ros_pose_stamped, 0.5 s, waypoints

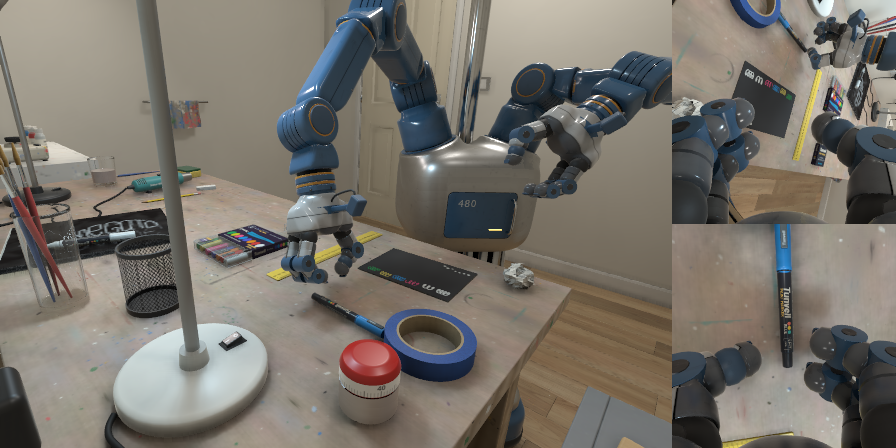R 605 -403 56, 31 15 -94, 63 -77 8, 31, tips 0 -27 108, 15 26 109, -15 26 109. L 540 -91 199, 17 -76 -62, -16 -65 75, 40, tips 0 32 115, 15 -30 118, -15 -30 117. Camera 1102 -403 304, -94 2 -33, 2 100 2
right_pose: {position: {x: 0.6051, y: -0.4034, z: 0.0557}, orientation: {x: -0.924, y: -0.339, z: -0.175, w: 0.018}}
right_gripper: {position: 0.0306}
right_thumb: {thumb_x: 0.0000, thumb_y: -0.0271, thumb_z: 0.1078}
right_index: {index_x: 0.0152, index_y: 0.0262, index_z: 0.1093}
right_middle: {middle_x: -0.0153, middle_y: 0.0262, middle_z: 0.1092}
left_pose: {position: {x: 0.5399, y: -0.0913, z: 0.1989}, orientation: {x: 0.900, y: -0.036, z: 0.111, w: 0.419}}
left_gripper: {position: 0.0395}
left_thumb: {thumb_x: 0.0000, thumb_y: 0.0317, thumb_z: 0.1155}
left_index: {index_x: 0.0152, index_y: -0.0304, index_z: 0.1176}
left_middle: {middle_x: -0.0151, middle_y: -0.0304, middle_z: 0.1172}

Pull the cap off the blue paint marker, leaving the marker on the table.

right_pose: {position: {x: 0.6236, y: -0.3947, z: 0.0225}, orientation: {x: -0.917, y: -0.384, z: -0.106, w: -0.025}}
right_gripper: {position: 0.0240}
right_thumb: {thumb_x: 0.0000, thumb_y: -0.0225, thumb_z: 0.1064}
right_index: {index_x: 0.0152, index_y: 0.0230, index_z: 0.1089}
right_middle: {middle_x: -0.0153, middle_y: 0.0230, middle_z: 0.1088}
left_pose: {position: {x: 0.5399, y: -0.0913, z: 0.1990}, orientation: {x: 0.900, y: -0.037, z: 0.111, w: 0.419}}
left_gripper: {position: 0.0398}
left_thumb: {thumb_x: 0.0000, thumb_y: 0.0318, thumb_z: 0.1152}
left_index: {index_x: 0.0152, index_y: -0.0301, index_z: 0.1178}
left_middle: {middle_x: -0.0151, middle_y: -0.0309, middle_z: 0.1175}
